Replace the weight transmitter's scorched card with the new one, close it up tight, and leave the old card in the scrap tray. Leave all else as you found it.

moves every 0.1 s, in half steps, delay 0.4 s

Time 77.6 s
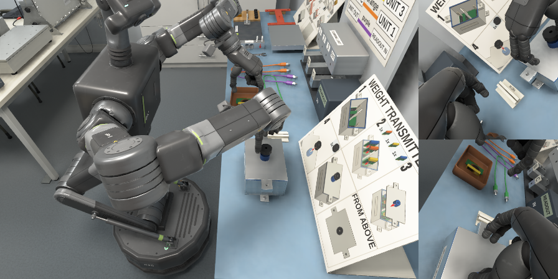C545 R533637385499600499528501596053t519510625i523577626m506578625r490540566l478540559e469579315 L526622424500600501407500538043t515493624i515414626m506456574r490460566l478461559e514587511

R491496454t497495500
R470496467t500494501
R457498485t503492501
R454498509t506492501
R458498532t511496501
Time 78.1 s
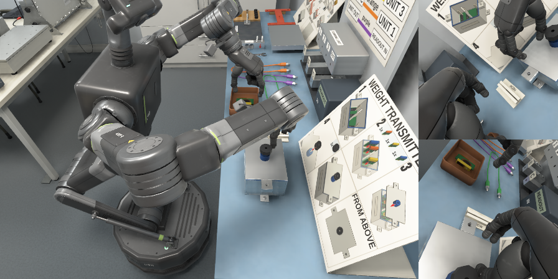C545 R542637383499600500528500596040t512523623i523577626m506578625r490540566l479539559e474583316 L527623424500600500407499538043t515493624i515414626m506456574r490460566l478461559e514588511

R478498548t514503501
R503498551500500500500t512510501
R527498538t506513500
R541498519t500513500
R542498493t496510500
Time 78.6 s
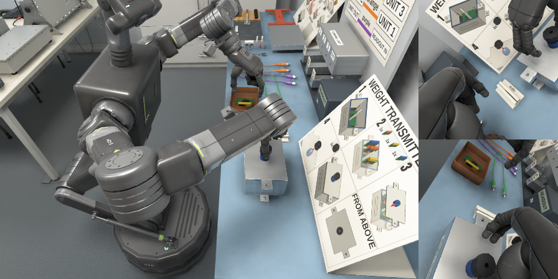C545 R534637380500600500528500596057t508506624i523577626m506578625r490540566l479539559e467583312 L526622423500600501407499538043t515493624i515414626m506456574r490460566l478461559e514587511

R535498471t494504500
R515500457t492499500
R493500454t491494501
R470500462t493488501
R454500478t498484502
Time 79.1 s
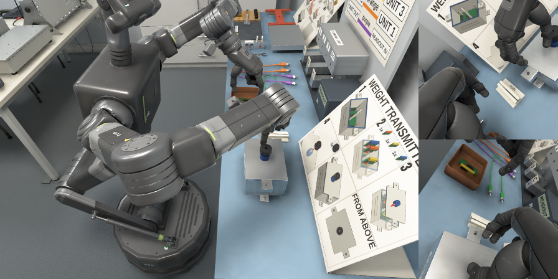C545 R539637387500600500528501596041t524522624i523577626m506578625r490540566l479539559e474582317 L526622424500600500407500538043t515493624i515414626m506456574r490460566l478461559e514588511

R449500506t504484502
R455500529t511489502
R477498547t515498501
R503498551t512506500
R528498540t507510500
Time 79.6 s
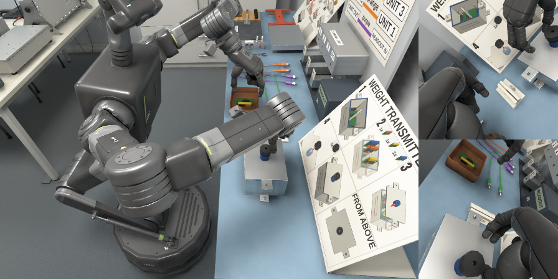C545 R538637379500600500528500596041t504521623i523577626m506578625r490540566l479539559e469584313 L527623424500600500407499538043t515493624i515414626m506456574r490460566l478461559e514588511

R542498520t501512500
R545498492t497512500
R535498471t492507500
R515500454
R492500448t490494500
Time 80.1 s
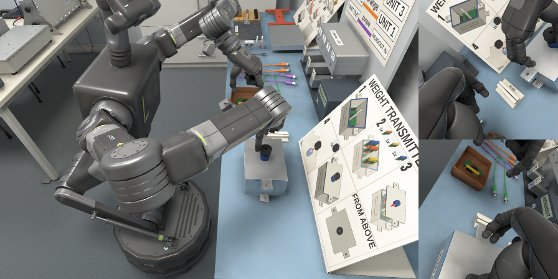C545 R534637387500600500528501596055t523507624i523577626m506578625r490540566l479539559e471582315 L526622424500600501407500538043t515493624i515414626m506456574r490460566l478461559e514588511

R466502447t492488501
R450502453t497482502
R457502470t503482502
Rt507490501
R497496500t504500501
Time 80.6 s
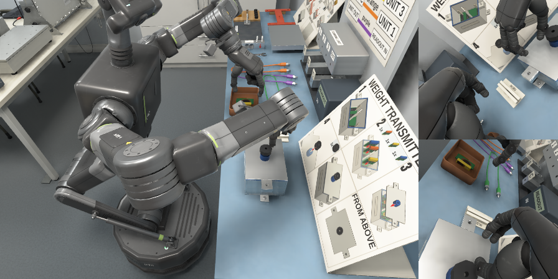C545 R541637382500600500528500596031t515531622i523577626m506578625r490540566l479539559e473584315 L527623425500600500407499538043t515493624i515414626m506456574r490460566l478461559e514588511

Rt502504501
Rt501505500
hold
hold
hold
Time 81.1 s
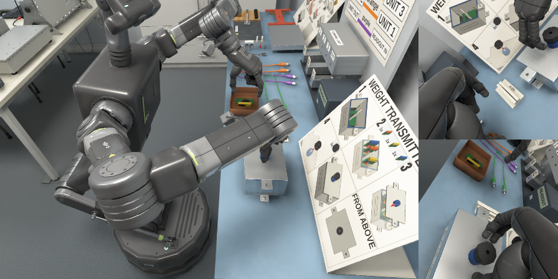C545 R534637375500600500528500596051t514511624i523577626m506578625r490540566l479539559e466585310 L526622424500600501407500538043t515493624i515414626m506456574r490460566l478461559e514588511

R497498500
hold
hold
R495496507
R488496531
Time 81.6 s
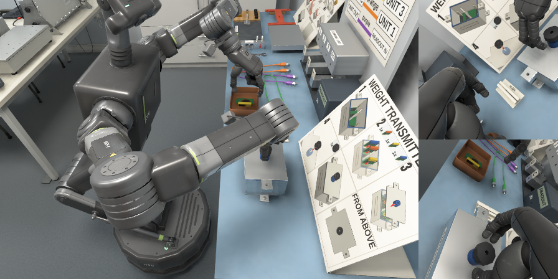C545 R535637375500600500528500596046t515516624i523577626m506578625r490540566l479539559e466585310 L526622424500600501407500538043t515493624i515414626m506456574r490460566l478461559e514588511

R484498555
R491498562
R504498557
R526498540t499509500
R541498522t496510500
R545498495
R537500472t492502499
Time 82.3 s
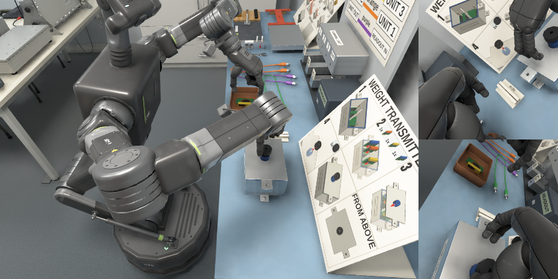C545 R532637382500600499528501596054t516509624i523577626m506578625r490540566l479539559e468583312 L526622424500600501407500538043t515493624i515414626m506456574r490460566l478461559e514588511

R515500457t495499500
R493498454t496496500
R470498467t499493501
R457500482t502491501
R454500507t506491501
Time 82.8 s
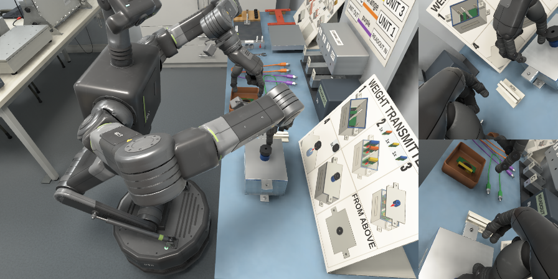C545 R541637386500600499528501596040t515523624i523577626m506578625r490540566l479539559e474583317 L527623424500600500407499538043t515493624i515414626m506456574r490460566l478461559e514588511

R458498529t511495501
R475498546t513502501
R500496552t511508500
R524498542t505511500
R540498523t500512499
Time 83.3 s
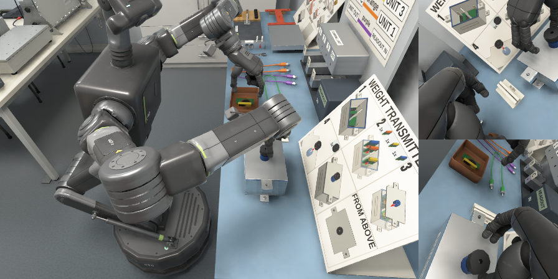C545 R536637379500600500528500596051t505512624i523577626m506578625r490540566l479539559e468584312 L526622424500600501407499538043t515493624i515414626m506456574r490460566l478461559e514587511

R542498496t496510499
R536498474t494505500
R515500457t493500500
R493500454t493495501
R472500463t494490502
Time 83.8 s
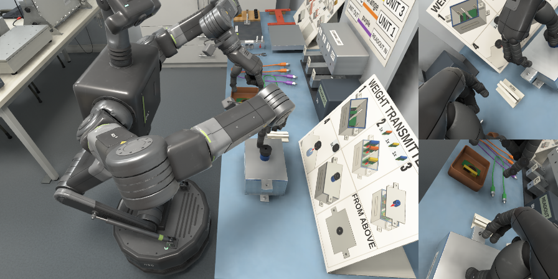C545 R536637388500600500528501596047t524516624i523577626m506578625r490540566l479539559e473582316 L526622424500600500407500538043t515493624i515414626m506456574r490460566l478461559e514588511

R457500475t499486502
R460500477t504485502
R468500475500496500500t511488502
R484498484500474500500t511494501
R496498492500448500500t503501500
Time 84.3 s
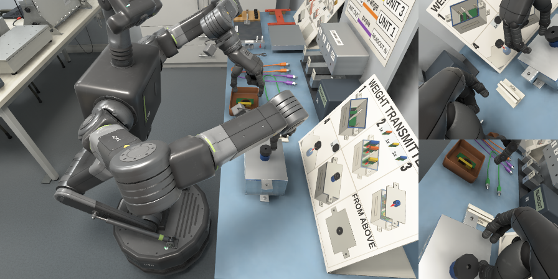C545 R540637380500600500528500596035t509528622i523577626m506578625r490540566l479539559e471584314 L527622424500600500407499538043t515493624i515414626m506456574r490460566l478461559e514588511

R502500501499432502500t500504500
R502500504499434502500t499505500
R498498503500456500500
R496496502500482500500
hold
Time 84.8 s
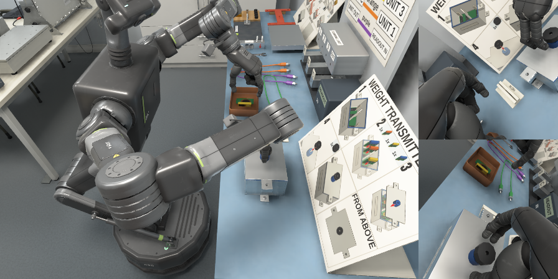C545 R534637375501600500511500599051t516511625i523577626m506578625r490540566l479539559e469587311 L526622424500600501407500538043t515493624i515414626m506456574r490460566l478461559e514588511

hold
hold
hold
hold
R499500502
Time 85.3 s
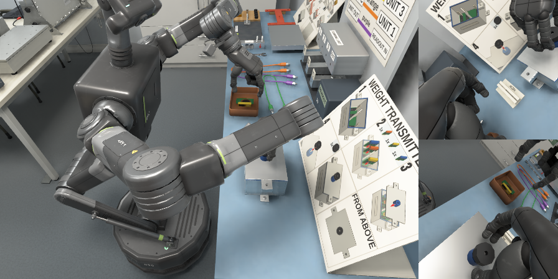C545 R534637375500600500479500598047t515516625i523577626m506578625r490540566l479539559e476589315 L526622424500600501407500538043t515493624i515414626m506456574r490460566l478461559e514587511

hold
hold
hold
Rt500503500i500497500m500497500
Rt500505500i500495500m500495500
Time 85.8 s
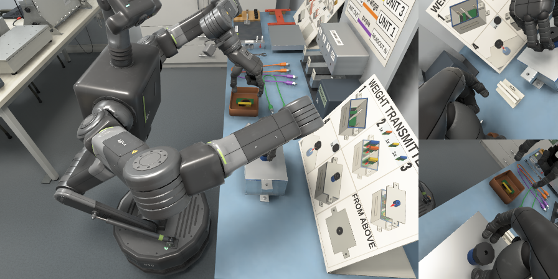C545 R535637375500600500480500598047t515516625i523577626m506578625r490540566l479539559e476589315 L526622424500600501407500538043t515493624i515414626m506456574r490460566l478461559e514588511

Ri500495500m500495500
Rt499505500i500494500m500495500
Rt499505500i500494500m500495500
R499498502t500505500i500494500m500495500
Rt500506500i500494500m500495500
Rt500501500i500499500m500495500
R499498502500504500500t501510498i500495499m500496499
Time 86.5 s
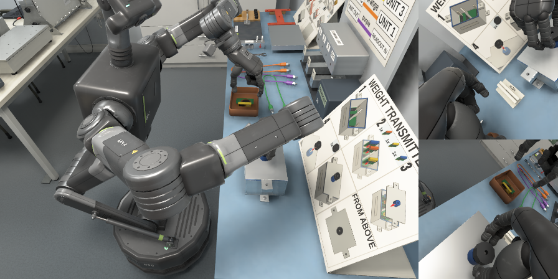C545 R535637375500600500480500598036t515521625i523571626m506572625r490540566l479539559e476589315 L526622424500600501407500538043t515493624i515414626m506456574r490460566l478461559e514588511

R499498502500524500500t502527491i498487495m500489495r500500497l500500498
R499498502500544500500t505541482i497479492m499482491
R499498502500558500500t505544478i497477491m499480490r500500497l501500497
R499496502500560500500m499479490r500500497
R498496503501560498500t506543479r500500497l501501498
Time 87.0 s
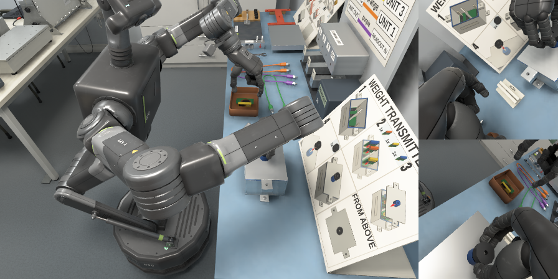C545 R535637375500600500482500598027t515524625i524566626m506567626r490540566l479539559e476589315 L526622424500600501407500538043t515493624i515414626m506456574r490460566l478461559e514588511

R498496503500560497500t508536484i495481493m499482492r500500497l500500498
R500496503498560499500t509532488i495485495m498484494r500500497l500500498
R500496503500560500500t511532488l500500498
R500496503500560500500t510534486i496483494m499483493r500501497l500501498
R499496502500560500500t510538483i496481493m500482492l500501498
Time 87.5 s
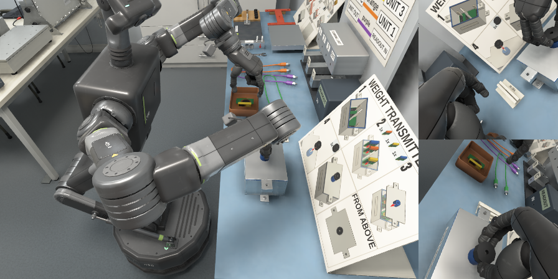C545 R535637375500600500530500595023t510527624i526564625m507567625r490540561l479540555e467585310 L526622424500600501407500538043t515493624i515414626m506456574r490460566l478461559e514588511

R499496502500556500500t511542480i496479492m499480491
R499496502500550500500t512544479i496478491m499479490r499501499l500501499
R502496501498546499500t513543479e490454528
R502496501498542499500t515543479i496478491r499501499l500501499e497468522
R500496500500534500500e499484512
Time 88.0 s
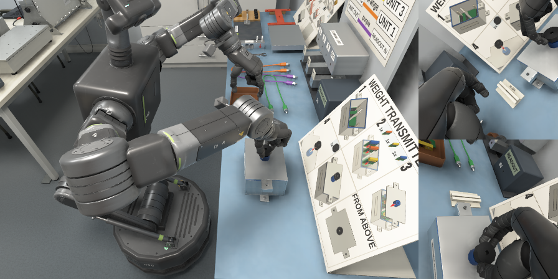C545 R535637375500600500573500568024t511527624i525565625m507567625r491541557l479541552e458576310 L526622424500600501407499538043t515493624i515414626m506456574r490460566l478461559e514588511

R500496500500524500500t517544478m497478489r500502499
R500496500500518500500e503496507
R499496502498516499500e504498505
R500496500500516500500t519544478i494479491
R500496500499516502500e505498503
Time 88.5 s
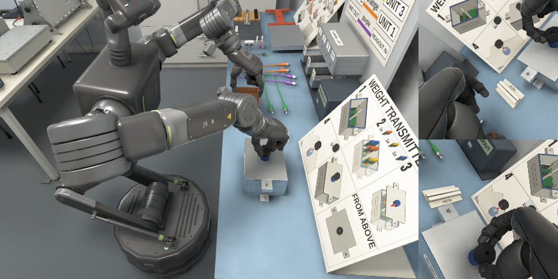C545 R535637375500600500592500540023t509527624i527563625m508567625r490542556l478542551e456567315 L526622424500600501407499538043t515493624i515414626m506456574r490460566l478461559e514587511

R500496500499518502500e506500502
R500496500500518500500t520544477i493478491m499479490
R500496500500518500500e506500502
R500496500498516499500e509504501
R498498499500496500500e500500500
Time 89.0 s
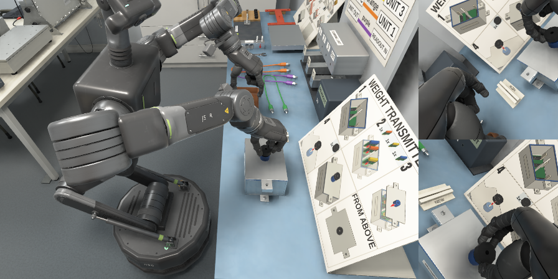C545 R535637375500600500596500529022t509527624i527563625m506566625r490543556l478542551e456566316 L526622424500600501407500538043t515493624i515414626m506456574r490460566l478461559e514588511

R498498499
hold
hold
hold
Rt510529490i499485495m500487495
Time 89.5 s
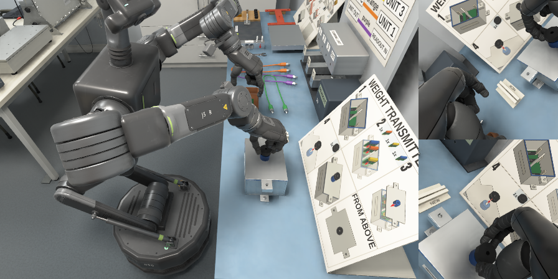C545 R535637375500600500597500525024t514527624i522565625m505566625r490543556l478542551e457567316 L526622424500600501407500538043t515493624i515414626m506456574r490460566l478461559e514587511

Rt502505499i500497499m500498499
Rt500499500i499501500m500501500
Rt500499500i499502500m500501500
Rt501499500i499502500m500502500
Rt501498500i499502500m500502500
Rt501493499i499506499m501507500r500498502l500499502
Rt501489499i500513499m501512500r500499504l500499503
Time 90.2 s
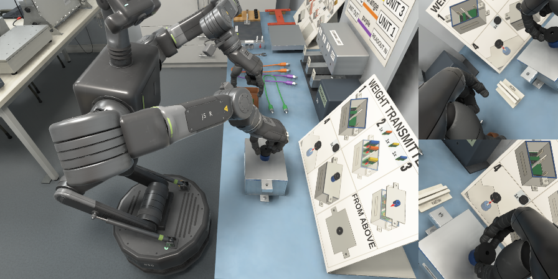C545 R535637375500600501597500525028t514524625i523567626m504567625r490543556l478542551e456566316 L526622424500600501407500538043t515493624i515414626m506456574r490460566l478461559e514587511

Rt500492500i501510500m501510500r500498507l501498506
Ri501505500m501504500l500499504
Ri501500500r500500504l500500503
Rt500501500r500500502l500500502
Rr500500502
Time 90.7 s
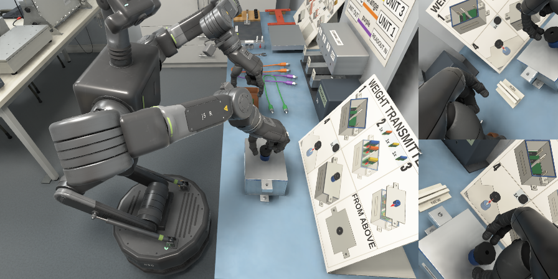C545 R535637375500600500597500524047t515515624i522578625m505577625r490542559l478541553e456566316 L526622424500600501407500538043t515493624i515414626m506456574r490460566l478461559e514587511

hold
Rr500500502l501500501
Rr500499501
hold
R499496502l500499501
R498480503
R496458502
R492442494
R483438486
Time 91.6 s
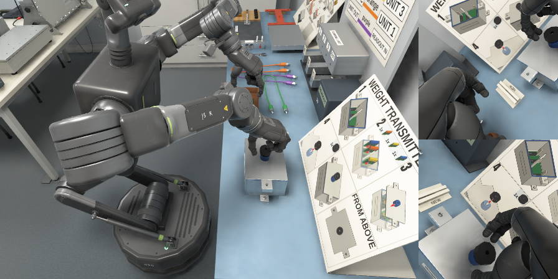C545 R535637375500600500597500524050t515514624i523580625m506579625r490540566l479540559e456566316 L526622424500600501407500538043t515493624i515414626m506456574r490460566l478461559e514587511

R466440469
R450442453
R443444443
R443446443
R452456454
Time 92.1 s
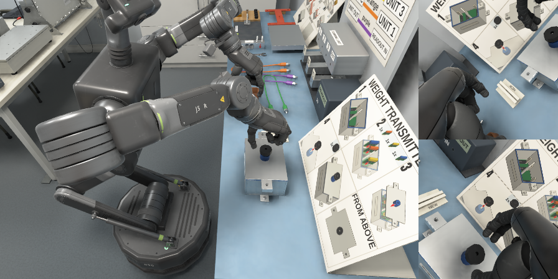C545 R533628374500600500597500524050t515514624i523580625m506579625r490540566l479539560e452565315 L526622424500600500407500538043t515493624i515414626m506456574r490460566l478461559e514587511

R466468469
R482482485
R491490496
R496496502
hold
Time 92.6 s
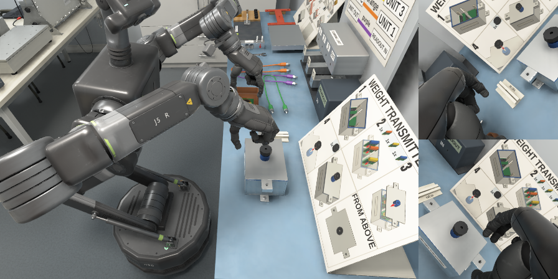C545 R521615361501600501597499524050t515514624i523580625m506579625r490540566l479539560e435572306 L526622424500600501407500538043t515493624i515414626m506456574r490460566l478461559e514587511

hold
hold
hold
hold
hold
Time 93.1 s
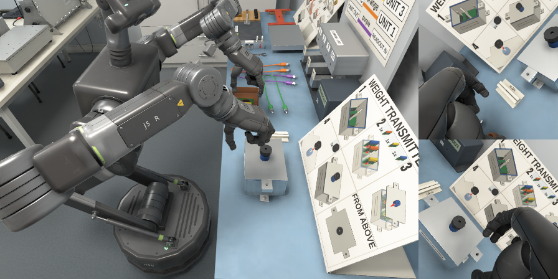C545 R519613359500600501597500525050t515514624i523580625m506579625r490540566l479539560e433573305 L526622424500600501407499538043t515493624i515414626m506456574r490460566l478461559e514587511

hold
hold
hold
hold
hold
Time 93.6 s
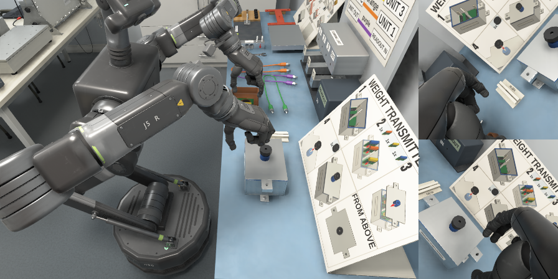C545 R519613359500600500597500524050t515514624i523580625m506579625r490540566l479539560e433573305 L526622424500600501407500538043t515493624i515414626m506456574r490460566l478461559e514587511

done
